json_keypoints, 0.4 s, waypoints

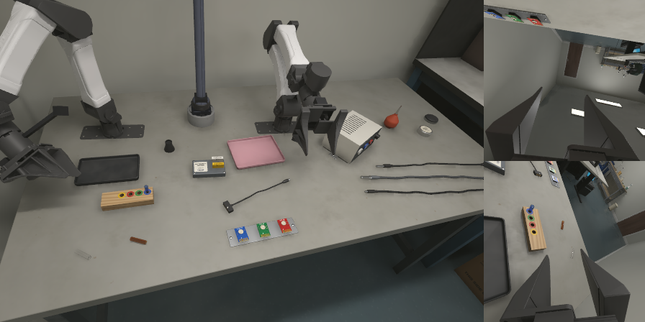R 351 -326 126, 59 63 -51, 68 -5 73, 56. L 342 301 151, 99 -5 -15, 5 100 2, 75. Camera 822 -47 646, -67 19 -72, 16 98 10
{"right": {"points": [280.5, -400.9, 187.3, 325.2, -324.0, 98.2, 377.1, -327.5, 153.7]}, "left": {"points": [223.8, 306.9, 168.8, 344.8, 348.3, 151.8, 339.7, 253.4, 149.6]}}

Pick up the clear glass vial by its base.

{"right": {"points": [305.1, -396.4, 191.1, 348.6, -329.9, 94.3, 390.0, -313.6, 150.9]}}
